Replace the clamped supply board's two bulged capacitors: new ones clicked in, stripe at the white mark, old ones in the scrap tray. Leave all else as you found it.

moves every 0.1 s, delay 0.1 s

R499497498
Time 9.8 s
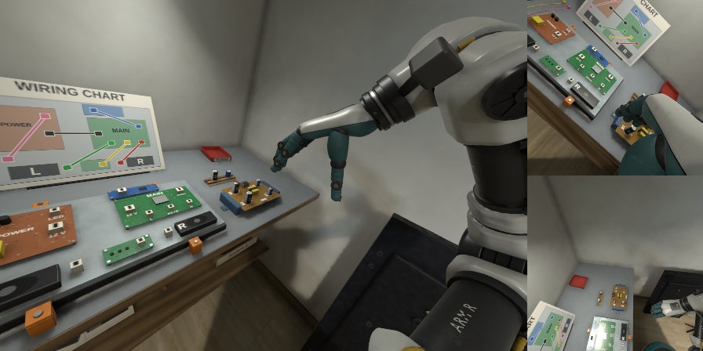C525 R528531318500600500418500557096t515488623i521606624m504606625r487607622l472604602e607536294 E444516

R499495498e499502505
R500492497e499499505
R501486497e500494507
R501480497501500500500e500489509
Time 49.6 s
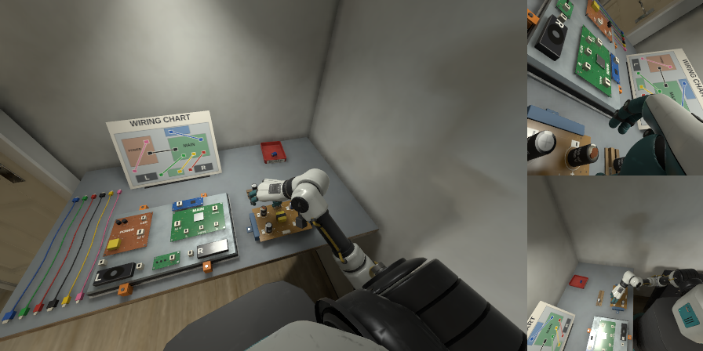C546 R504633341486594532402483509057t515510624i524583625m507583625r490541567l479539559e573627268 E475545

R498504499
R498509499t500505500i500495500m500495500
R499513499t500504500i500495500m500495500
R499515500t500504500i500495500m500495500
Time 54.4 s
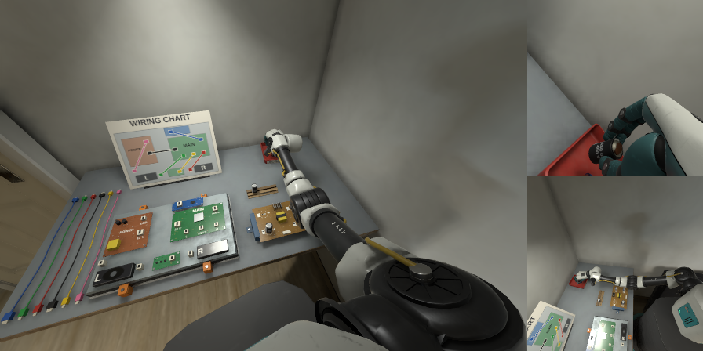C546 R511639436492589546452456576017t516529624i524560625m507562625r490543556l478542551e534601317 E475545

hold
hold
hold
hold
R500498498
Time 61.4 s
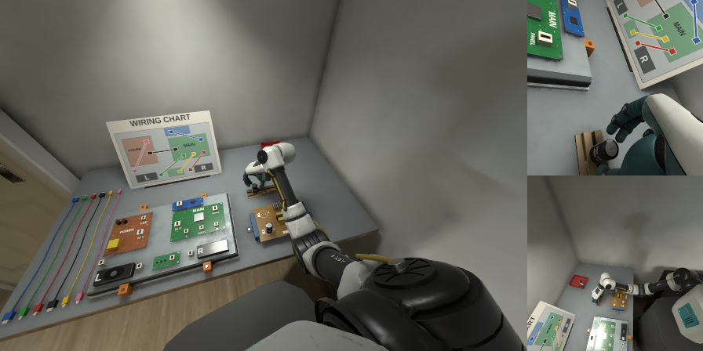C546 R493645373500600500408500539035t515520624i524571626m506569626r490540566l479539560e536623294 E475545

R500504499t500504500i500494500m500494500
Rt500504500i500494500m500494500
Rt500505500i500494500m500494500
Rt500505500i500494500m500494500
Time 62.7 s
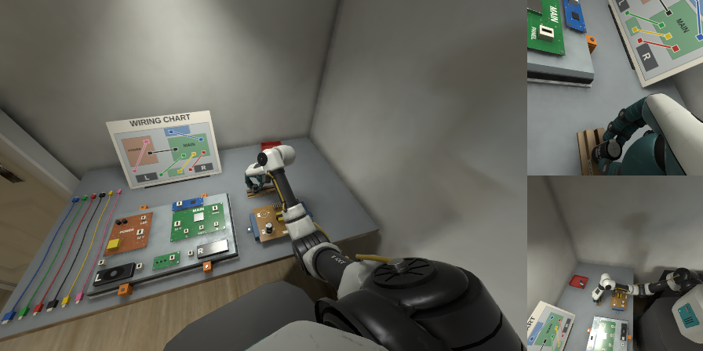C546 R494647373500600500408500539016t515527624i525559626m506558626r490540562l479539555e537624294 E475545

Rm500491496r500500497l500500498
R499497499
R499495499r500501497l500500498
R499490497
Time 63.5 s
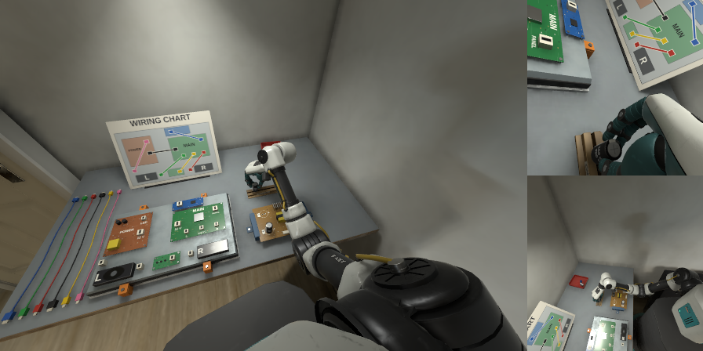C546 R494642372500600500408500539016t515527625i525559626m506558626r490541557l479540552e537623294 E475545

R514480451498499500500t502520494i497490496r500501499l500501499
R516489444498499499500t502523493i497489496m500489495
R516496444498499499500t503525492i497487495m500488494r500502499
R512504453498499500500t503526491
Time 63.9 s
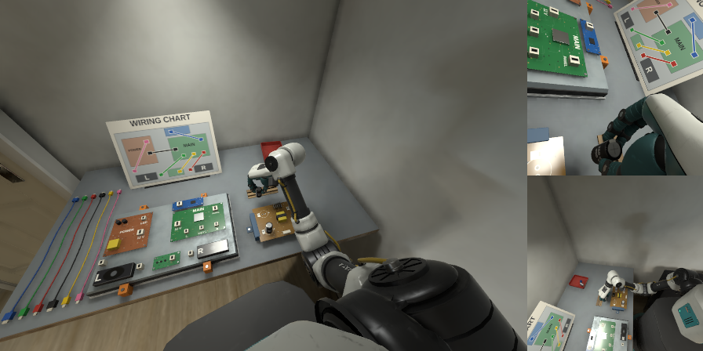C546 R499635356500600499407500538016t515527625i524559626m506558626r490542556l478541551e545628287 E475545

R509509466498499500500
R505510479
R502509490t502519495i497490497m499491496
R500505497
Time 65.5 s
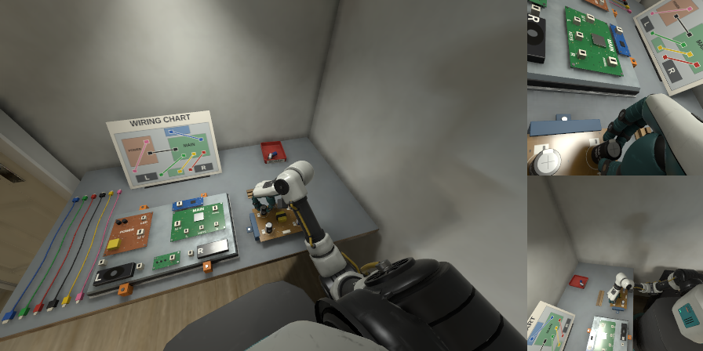C546 R503642342499600496406501535017t516527625i524559626m506558626r490543556l478542551e554631275 E475545

R499505499t501522493i498489496
R499507499t502524492i498488495m500490495
R499508499t502526491i497486495m500489495
R499509499
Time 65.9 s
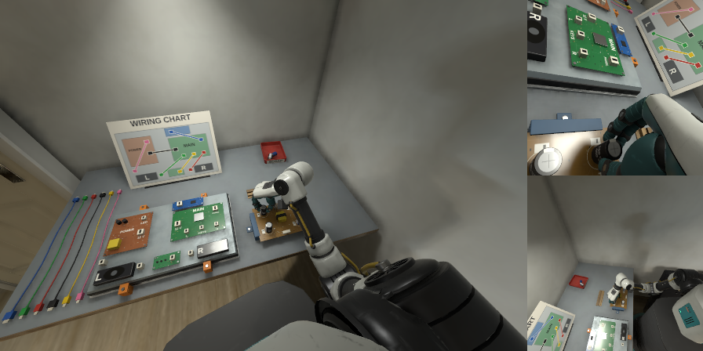C546 R502643342499600496406500534016t516527625i524559626m506558626r490543556l478542551e554632275 E475545

R500509499
R500510499
hold
hold
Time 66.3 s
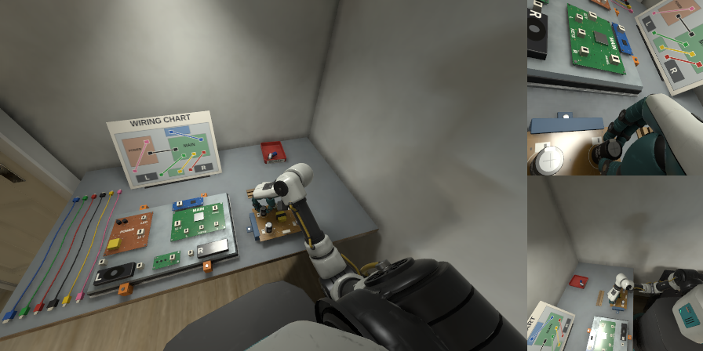C546 R502644342499600497406500534016t516527624i523559626m506558626r490543556l478542551e554632274 E475545

R500506500
R499505500
R499502500
R499499499
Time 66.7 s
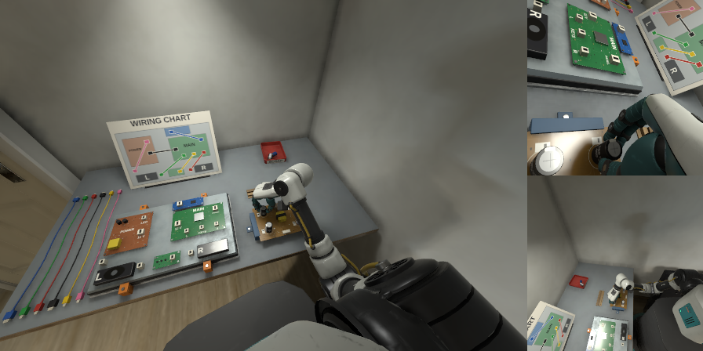C546 R502644342499600496406500534016t516527624i523559626m506558626r490543556l478542551e554632275 E475545

R500498499
R499497499
Rt501523493i498488495m500490496
R499497499t500519495i499489496m500492497
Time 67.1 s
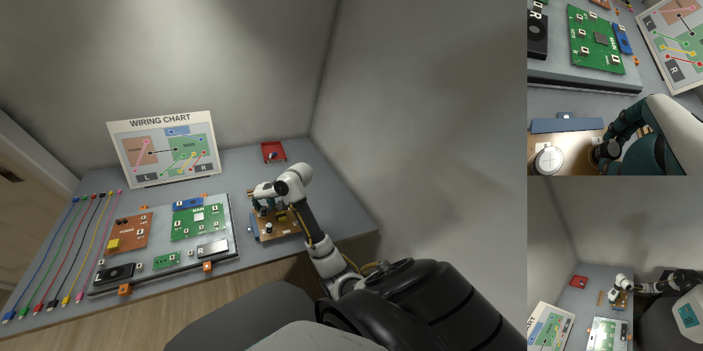C546 R503643342499600496406501534016t516527624i523560626m506558626r490543556l478542551e554632274 E475545

Rt501520494m500492496
Rt501522492i498488495m499490495
Rt501525492i497487495m499489495
R499498499t500513497i498493498m500494498
Rt500499500i500500501m501500500
Rt500498500i500502500m500502500
Rt500496500i500504500m500504500
R499496499t500491499i501512499m500514499r500499502l500499501
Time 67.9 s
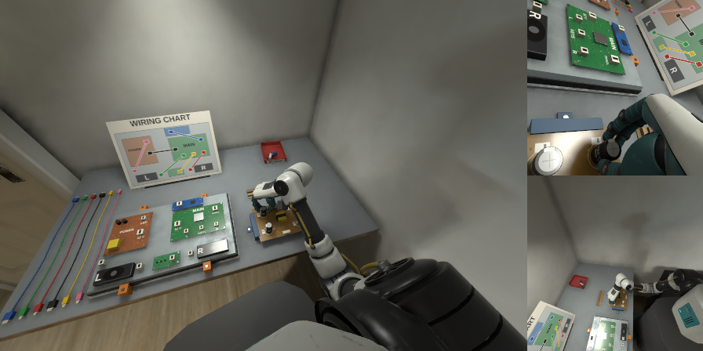C546 R503643342499600496406501534020t516525625i525561627m507559626r490543556l478542551e554632274 E475545

R499491499t500480499i499519499m500522498r500496504l500498505
R501484500501502500500t500484500i499521499m500523499r500499505l500499504
R505477502502505500500t499491500m500514500r500499503l501498504
R512473505504511500500r500501505l501499504
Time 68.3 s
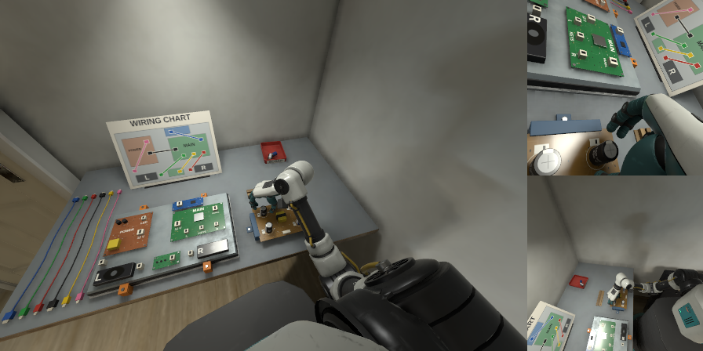C546 R503640342499600497406501535059t516508624i524582625m507583625r490541560l478540555e555631276 E475545

R520473508507518500500l501499504
R529477512510526501500l500501503
R536481515513532503500r500500502l500500502
R540484517515536505500
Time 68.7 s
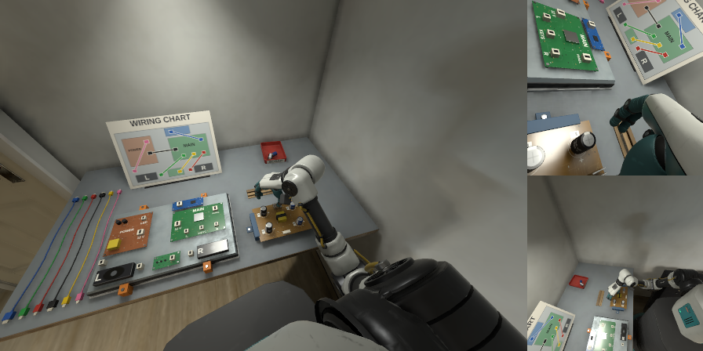C546 R511631346499600507418495558063t515508624i524586625m507586626r490541564l479539559e569628274 E475545

R541486518516537507500r500499501
R539488517515536508500r500499501
R535489516513532508500
R528491513511525507500
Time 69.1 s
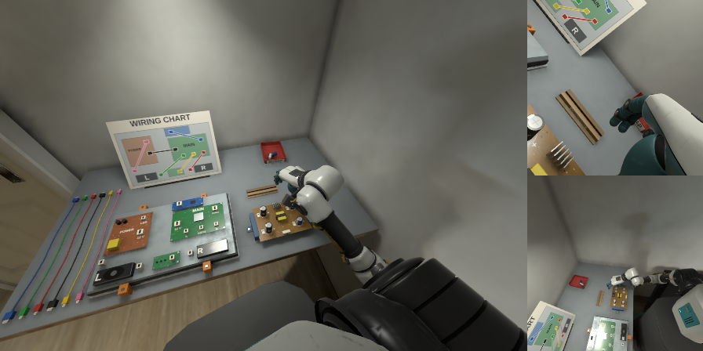C546 R525626353497597524449478583063t515508624i524586625m507586626r490540566l478539560e581624267 E475545

R519493509508517505500
R510496505505510503500
R504498503502505502500
hold
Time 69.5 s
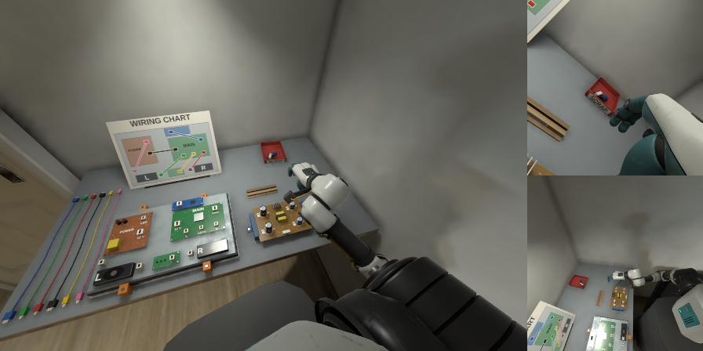C546 R533623358497593536475464590063t515508624i524586625m507586626r490540566l479539560e588620263 E475545

hold
hold
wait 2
R498499500
R497500501
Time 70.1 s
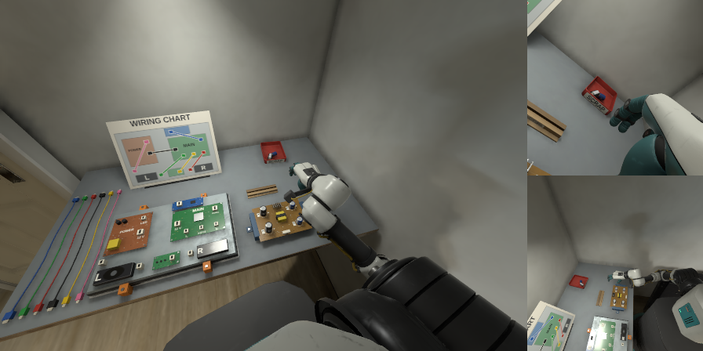C546 R534623358497593536476464590063t515508624i524586625m507586626r490540566l479539560e588620263 E475545

hold
hold
hold
hold
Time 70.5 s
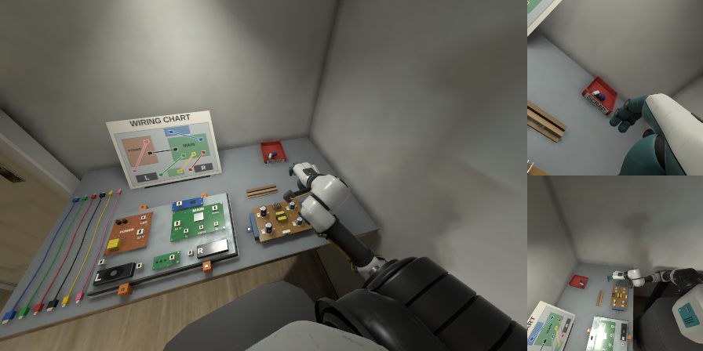C546 R533624358497593536476464590063t515508624i524586625m507586626r490540566l479539560e587621263 E475545

hold
hold
hold
hold
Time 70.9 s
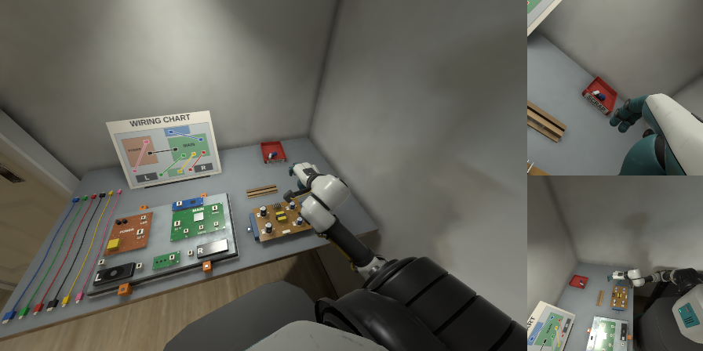C546 R533624358497593536476464590063t515508624i524586625m507586626r490540566l479539560e587621263 E475545

hold
hold
hold
hold
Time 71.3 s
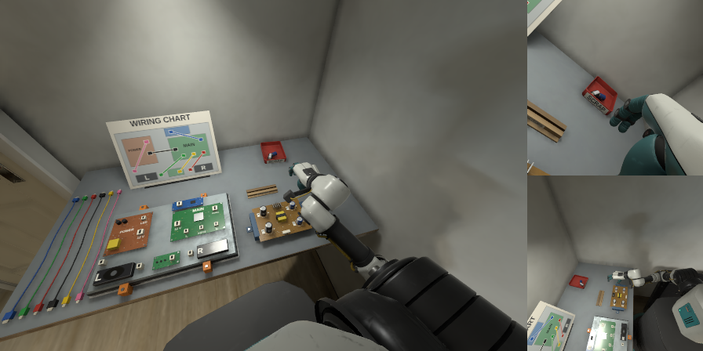C546 R533624358497593536476464590063t515508624i524586625m507586626r490540566l479539560e587621263 E475545

done
